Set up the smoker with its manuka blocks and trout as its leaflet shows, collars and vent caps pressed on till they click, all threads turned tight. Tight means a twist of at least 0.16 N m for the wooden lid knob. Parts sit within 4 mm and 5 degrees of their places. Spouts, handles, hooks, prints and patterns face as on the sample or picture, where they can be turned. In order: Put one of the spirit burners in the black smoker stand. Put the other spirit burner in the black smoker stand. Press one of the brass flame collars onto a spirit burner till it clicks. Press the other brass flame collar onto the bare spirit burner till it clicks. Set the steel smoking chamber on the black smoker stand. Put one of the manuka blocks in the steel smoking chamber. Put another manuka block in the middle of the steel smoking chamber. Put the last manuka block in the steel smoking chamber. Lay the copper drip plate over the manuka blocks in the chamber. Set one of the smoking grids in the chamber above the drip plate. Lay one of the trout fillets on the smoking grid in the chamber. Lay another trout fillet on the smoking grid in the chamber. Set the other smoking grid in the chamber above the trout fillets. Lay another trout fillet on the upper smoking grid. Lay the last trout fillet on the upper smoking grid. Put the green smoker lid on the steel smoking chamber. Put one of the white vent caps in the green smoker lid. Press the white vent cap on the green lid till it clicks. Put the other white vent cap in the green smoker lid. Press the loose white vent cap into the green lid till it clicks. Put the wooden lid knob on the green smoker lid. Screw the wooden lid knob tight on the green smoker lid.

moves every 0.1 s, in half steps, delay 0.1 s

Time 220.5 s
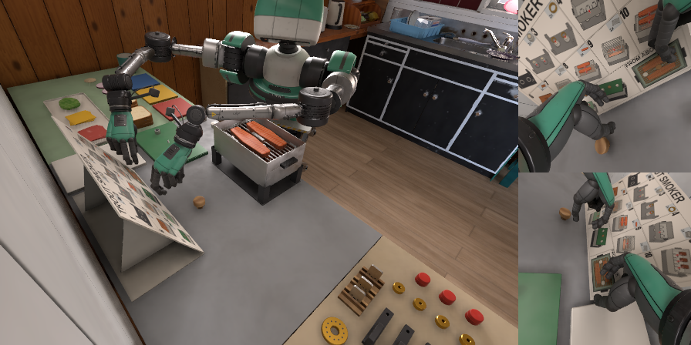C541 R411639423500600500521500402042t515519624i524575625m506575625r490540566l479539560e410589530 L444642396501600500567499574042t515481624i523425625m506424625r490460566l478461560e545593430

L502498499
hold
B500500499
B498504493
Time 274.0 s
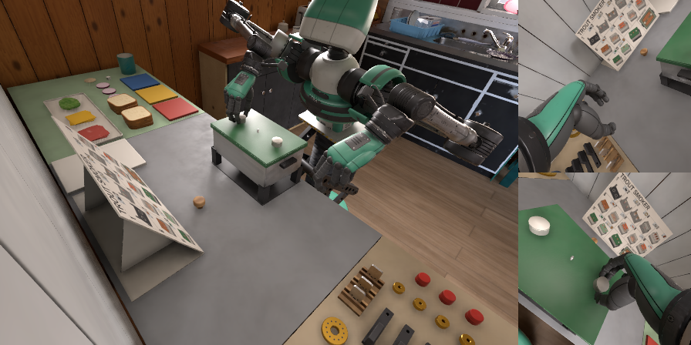C541 R494614451500600500442500419029t515524624i524569625m506568626r490540566l479539560e482562553 L549603363500600500595500533045t515483624i524423625m506424626r490460566l479461560e645592395

Rt500504500i500495500m500494500
Rt500504500i499500500m500499500
Rt500504499i499498499m500498498r500500499
Rt501512497i499494498m500494497r500500497l500501498
Rt502518494i499490497m500490496l501500497
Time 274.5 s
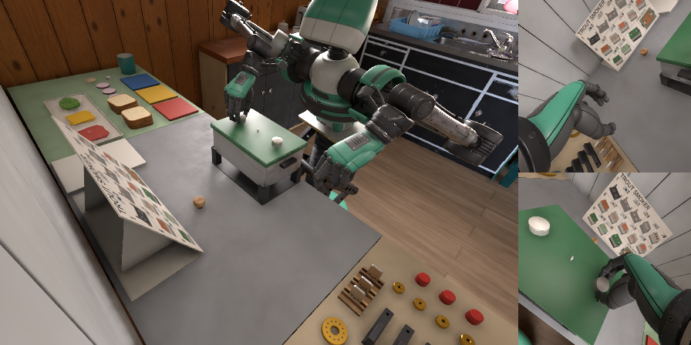C541 R494614451500600500442500419026t515526624i524567625m506566625r490540565l479539559e482562553 L549603363500600500595500533045t515483624i524423625m506424626r490460566l479461560e645592395

Rt502519494i499490497r500500497l501501497
R500496500i499489498m500490497r500500497l501501497
R500492500r500500497
R500490500r500500497l500500498
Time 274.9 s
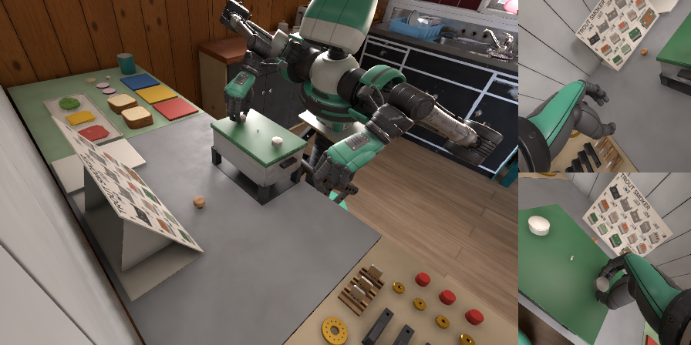C541 R494614451500600500442500419024t515527624i524566626m506565625r490540561l479540555e482562553 L549603363500600500595500533045t515483624i524423625m506424626r490460566l479461560e645592395

Ri498490497r500500497l500500498
hold
Rr500501497l500501498
hold
hold
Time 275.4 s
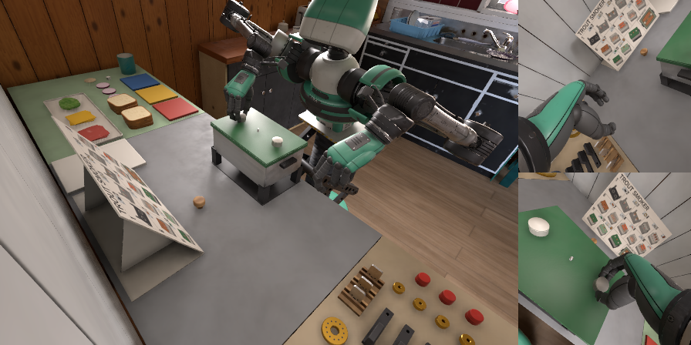C541 R494613451500600499442500419024t515526624i524566625m506565625r491541557l479541552e482561553 L549603363500600500595500533045t515483624i524423625m506424626r490460566l479461560e645592395

Rr499501499l500501499
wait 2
R501502502r500501499l500500499
R501506502
hold
R500500500
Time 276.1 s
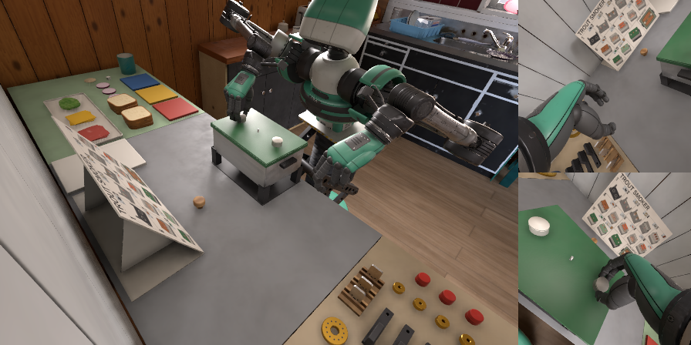C541 R494614451500600499442500419024t515526624i524566625m506565625r490543556l478542551e481562553 L549603363500600500595500533045t515483624i524423625m506424626r490460566l479461560e645592395

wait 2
Rt501510498i499495499m500495498
Rt500501500i500500501m500500501
Rt500499500i500501500m500501500
Rt500499500i500502500m500502500
Rt500498499i500502499m500502499
Rt500498500i500503500m500503500
Rt500492500i500508500m500510500r500500503l500499503
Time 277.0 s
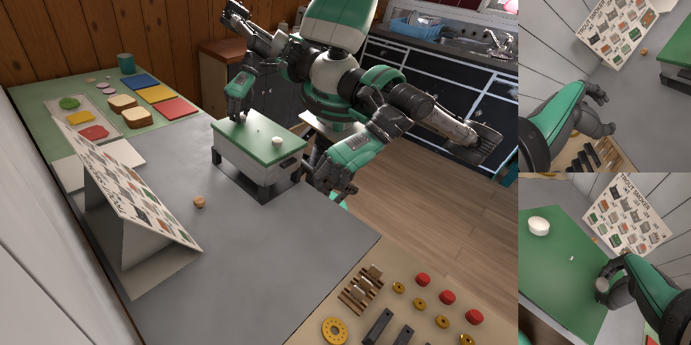C541 R494614451500600500442500419030t515523624i524569625m506567625r490543556l478542551e481562553 L549603363500600500595500533045t515483624i524423625m506424626r490460566l479461560e645592395

Ri500509500m500511500r500499503
Rr500498507l501498506
Rr500499504l501499504
Rr500500504l500500503
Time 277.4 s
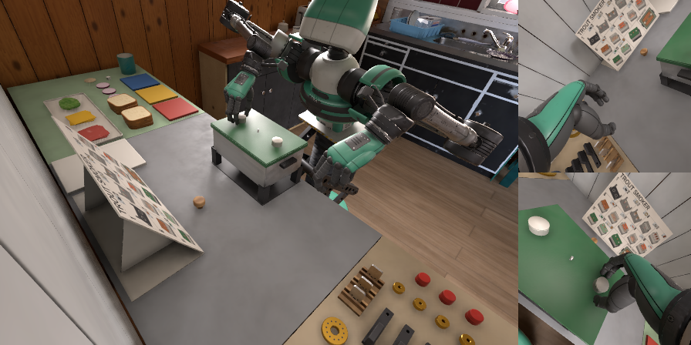C541 R494614451500600500442500419047t515516624i524578625m506578626r490541562l478540556e481562553 L549603363500600500595500533045t515483624i524423625m506424626r490460566l479461560e645592395

Rr500500502l500500502
R500488500r500500502
R500466500r500500502e508484502
R491452484l501500501e509480492
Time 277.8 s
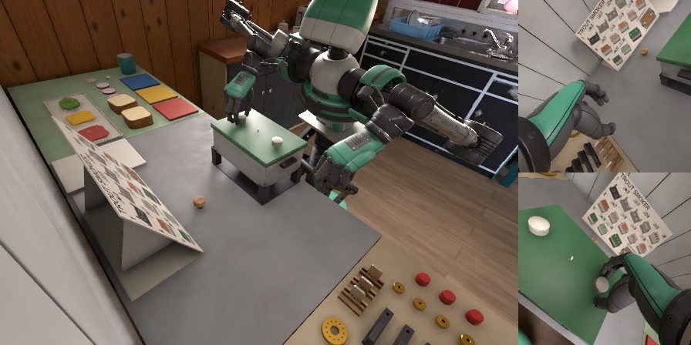C541 R494613451500600500442500419048t515515624i524578625m506579626r490541564l478540558e482561553 L549603363500600500595500533045t515483624i524423625m506424626r490460566l479461560e645592395

R476452458500498500500r500499501e507486468
R459474433500496500500r500499501e503496445
R452504419500496500500
R447524415500496500500
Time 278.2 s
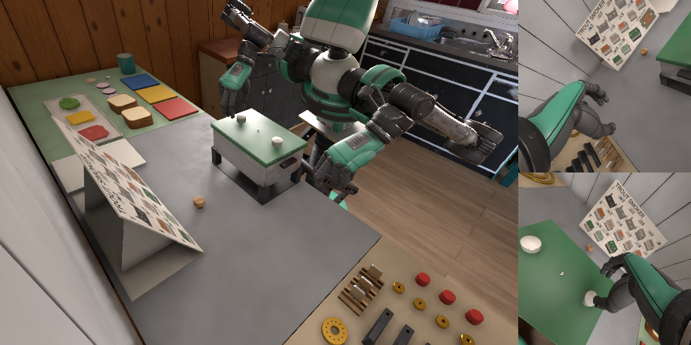C541 R488605441501600500443500418048t515515624i524578625m506579626r490540566l479540559e483559543 L549603363500600500595500533045t515483624i524423625m506424626r490460566l479461560e645591395

R446532414
R448532413498496501500
R449532412e512528417
R453532410497496502500e518530416
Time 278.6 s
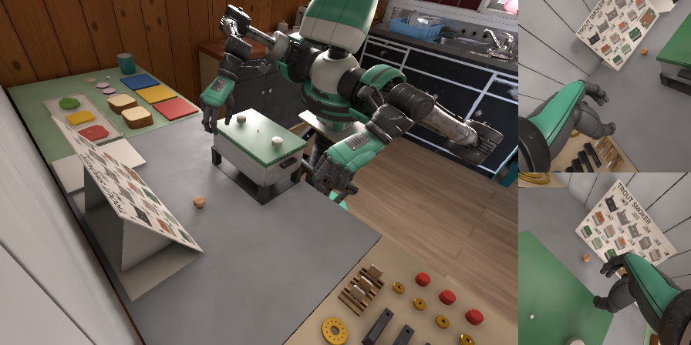C541 R477612423501600501445501416048t515515624i524578625m506579626r490540566l479540559e484566527 L549603363500600500595500533045t515483624i524423625m506424626r490460566l479461560e645591395

R458530407497496502500e525536412
R465532407498496501500
R473534405499496503500
R483550413e555570406
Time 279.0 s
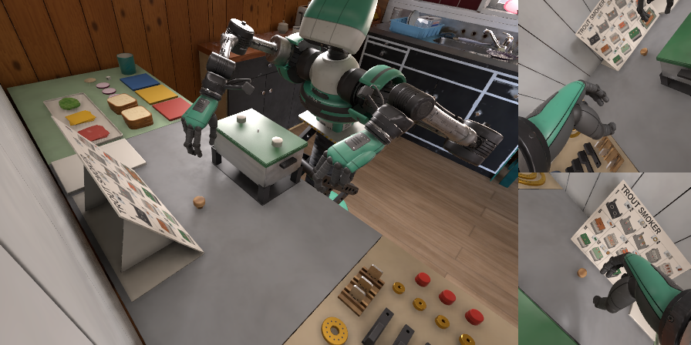C541 R469618404501600500448501415048t515515624i524578625m506579626r490540566l479540559e492575506 L549603363500600500595500533045t515483624i524423625m506424626r490460566l479461560e645592395

R491572432497498502500e545580426
R494594457
R495602480
R496590493
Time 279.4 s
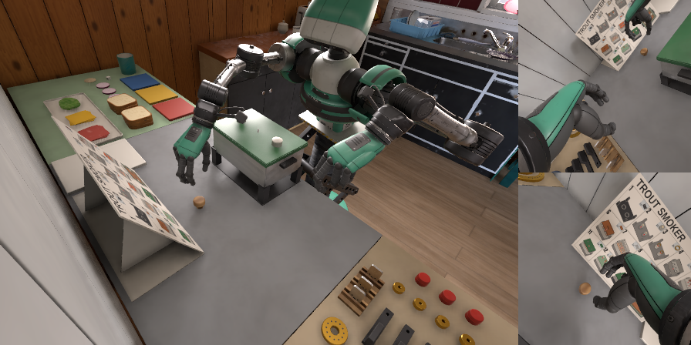C541 R467634391501600500449500414048t515515624i524578625m506579626r490540566l479540559e499589495 L549603363500600500595500533045t515483624i524423625m506424626r490460566l479461560e645592395

R499570498
R502542499
R503518501
hold
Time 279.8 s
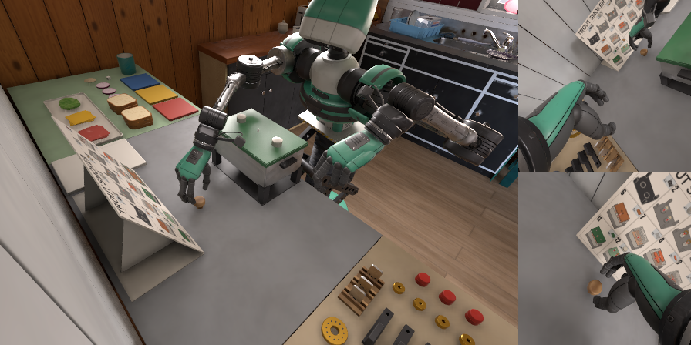C541 R466647391500600499449500414048t515515624i524578625m506579626r490540566l479540559e499594495 L549603363500600500595500533045t515483624i524423625m506424626r490460566l479461560e645592395

hold
hold
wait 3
R500514500500498500500
R500528500501498497500
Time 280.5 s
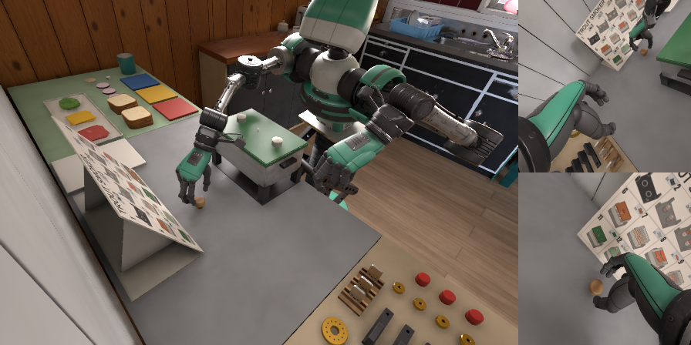C541 R466648391500600499449499414048t515515624i524578625m506579626r490540566l479540559e498595495 L549603363500600500595500533045t515483624i524423625m506424626r490460566l479461560e645591395

R500534500
R500528500
R501518502
hold
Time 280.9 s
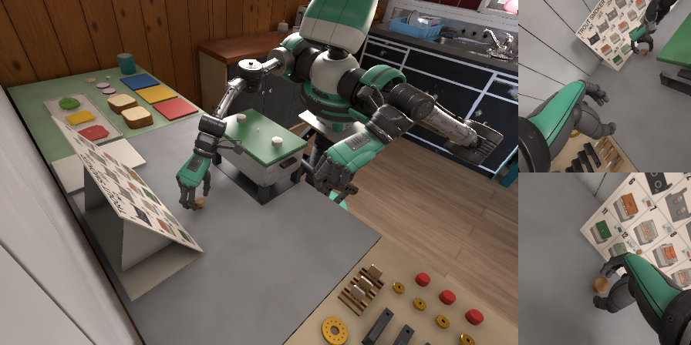C541 R466654391502600500449501414048t515515624i524578625m506579626r490540566l479540559e499598494 L549603363500600500595500533045t515483624i524423625m506424626r490460566l479461560e645592395

hold
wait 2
Rt500503500i500497500m500497500
R500498500t500505500i500495500m500495500
Ri500495500m500495500
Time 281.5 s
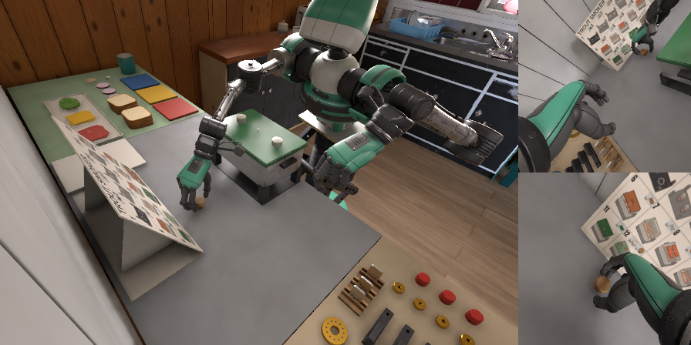C541 R466654391501600500449500414041t515519624i524574625m506575626r490540566l479540559e499598494 L549603363500600500595500533045t515483624i524423625m506424626r490460566l479461560e645592395

Rt500504500i500495500m500495500
Rt500503500i500495500m500494500
Rt500503500i500495500m500495500
Rt500504500i500494500m500494500
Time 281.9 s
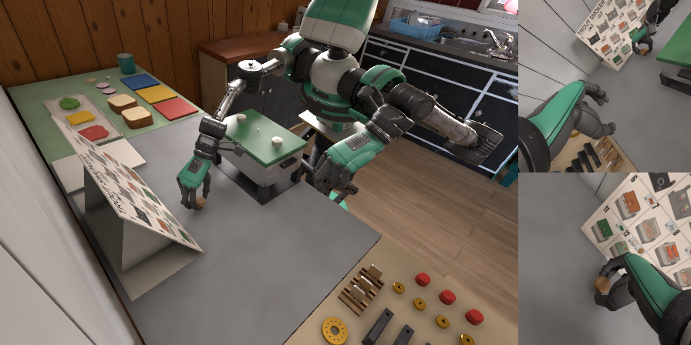C541 R466654391501600500449500414032t515522624i524569626m506569626r490540566l479540559e499598494 L549603363500600500595500533045t515483624i524423625m506424626r490460566l479461560e645592395

Rt500504500i500494500m500494500
Rt500501500i499499500m500499500
Rt501509498i499497499m500497498r500500499
Rt501517496i499494498m500494497r500500497l500500497
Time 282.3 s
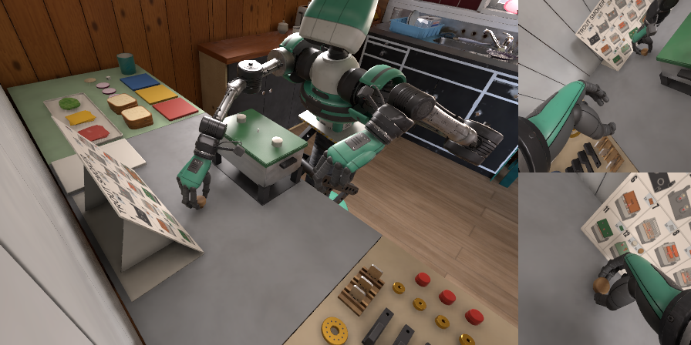C541 R467654391501600500449500414030t515522624i524567626m506567626r490540566l479540559e499598494 L549603363500600500595500533045t515483624i524423625m506424626r490460566l479461560e645592395

Rt502521494i499490497m499491496
R500496500t501519495r500500497
R500476500t502520495i498489497m499489496r500500497l501501498
R500448500m500490497l501501498
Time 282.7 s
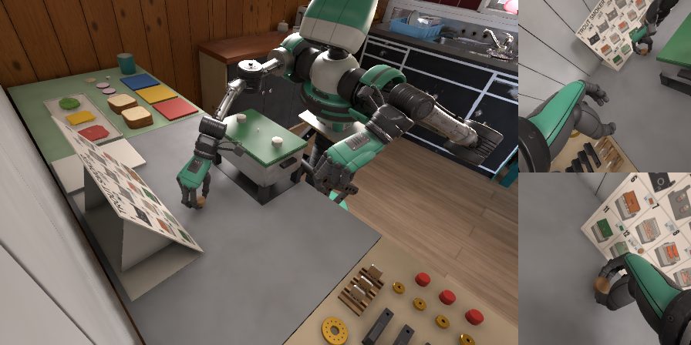C541 R466652391502600500449500414027t515524624i524567626m506566625r490540562l479540556e499597494 L549603363500600500595500533045t515483624i524423625m506424626r490460566l479461560e645592395

R500420500r500500497l501501498
R501402502500498500500l500500498
R508394509500488500500r500501497l500500498
R515396519500474500500
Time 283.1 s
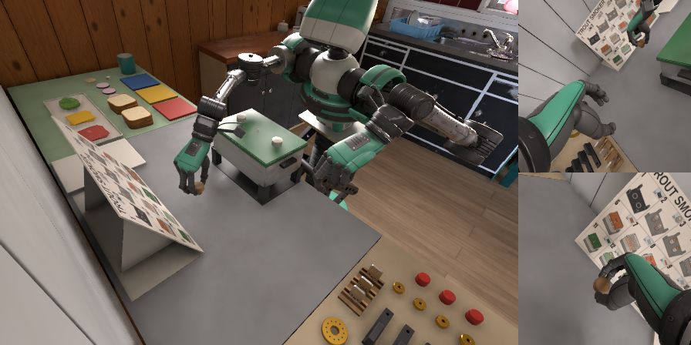C541 R467633392501600499452500412027t515524624i524567626m506566625r490540559l479541553e498589496 L549603363500600500595500533045t515483624i524423625m506424626r490460566l479461560e645591395

R526410529500454500500t501520495l500501498
R536430539500436500500r499501499
R540450546500428500500
R540464546500426500500
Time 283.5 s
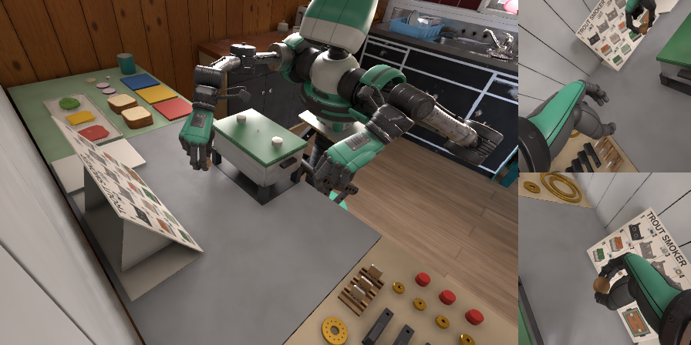C541 R475617400500600499497499400027t515524624i524567626m506566625r490541557l478542551e491585504 L549603363500600500595500533045t515483624i524423625m506424626r490460566l479461560e645592395

R542474545499426498500r500501499e481504520
R544478544501424497500
R542478545501424497500
R545480546501426497500
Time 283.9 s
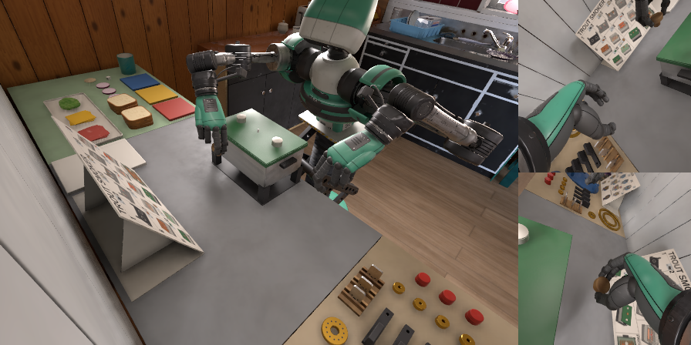C541 R482612408501600499543499410027t515524624i524567626m506566625r490542556l478542551e488586507 L549603363500600500595500533045t515483624i524423625m506424626r490460566l479461560e645592395

R543480547500426500500
R542480545500426500500
R542480545502426499500
R544478544502424499500e527476478
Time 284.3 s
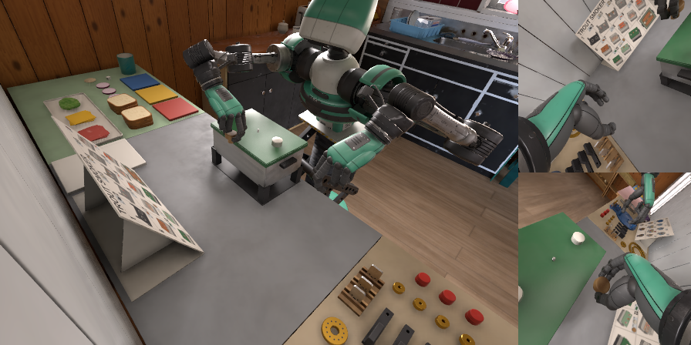C541 R491608418500600499583499444027t515524624i524567626m506566625r490542556l478542551e491586504 L549603363500600500595500533045t515483624i524423625m506424626r490460566l479461560e645592395

R544478544502424499500e527464482
R543478547502426499500e524460482
R543480547502426499500e524464486
R542480545502426499500e526462490
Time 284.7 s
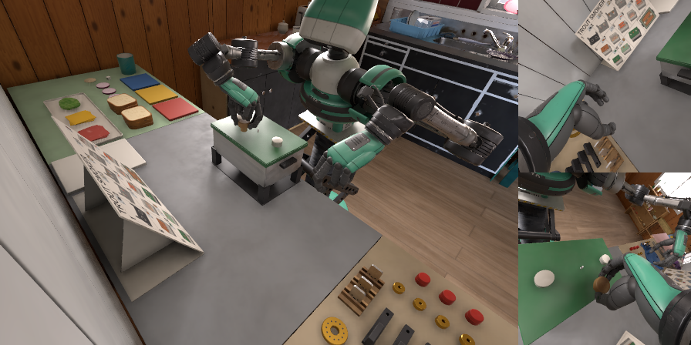C541 R500603427501600499600499494027t515524624i524567626m506566625r490542556l478542551e495578501 L549603363500600500595500533045t515483624i524423625m506424626r490460566l479461560e645592395

R541488543502428499500e522468490
R540498542502432499500e516462500
R527520531502454499500
R511536515502478499500
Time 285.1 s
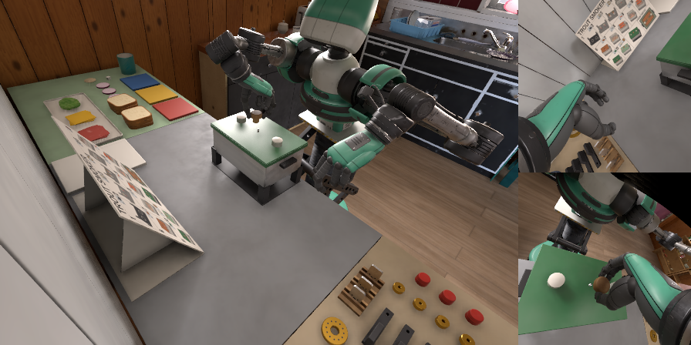C541 R508603435501600499592500538027t515524624i524567626m506566625r490542556l478542551e497572501 L550603363500600500595500533045t515483624i524423625m506424626r490460566l479461560e645591395

R503532505
hold
hold
hold
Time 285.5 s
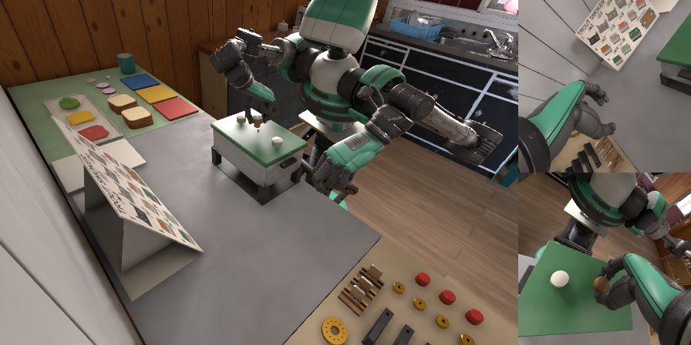C541 R508607435501600499591499541027t515524624i524567626m506566625r490542556l478542551e496574502 L549603363500600500595500533045t515483624i524423625m506424626r490460566l479461560e645591395

hold
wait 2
R503504498501500502500
R506508499502500503500
R506512499
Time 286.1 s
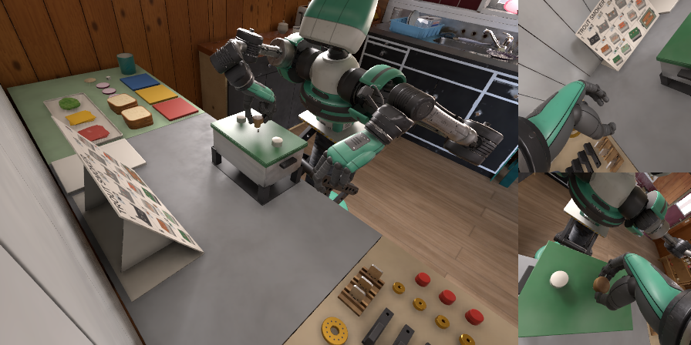C541 R508607435501600500591500541027t515524624i524567626m506566625r490542556l478542551e496574501 L549603363500600500595500533045t515483624i524423625m506424626r490460566l479461560e645591395

R502512499
R500516500
R499518503
R498514501
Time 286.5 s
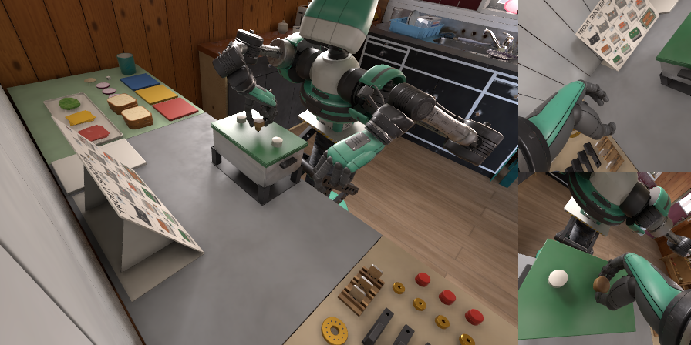C541 R509611435500600500591500541027t515524624i524567626m506566625r490542556l478542551e496575502 L549603363500600500595500533045t515483624i524423625m506424626r490460566l479461560e645591395

R500504500
hold
hold
hold
